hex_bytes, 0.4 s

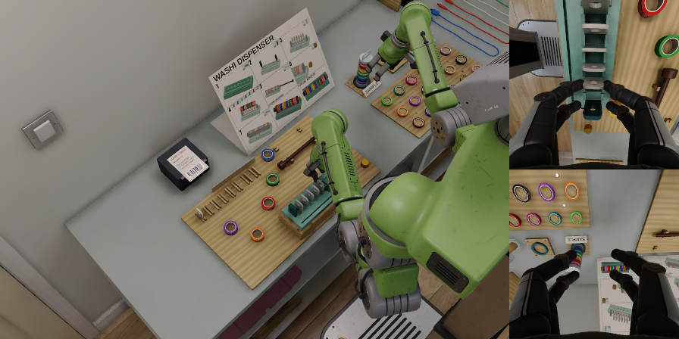R 333 1255 1156, -19 96 20, -74 0 -68, 50, tips 18 -33 147, 18 33 147, -18 33 147, -18 -33 147. L 144 1356 821, 2 100 -2, -69 3 73, 24, tips 18 19 147, 18 -21 148, -18 -28 146, -18 28 147. Base. Camera 1462, -4 84 54, 100 5 0

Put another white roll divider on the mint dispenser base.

80080080080080080099E8008008008008008008008008008008008007FE80180D800800800EC0800800800800800800800800800800800800800800800
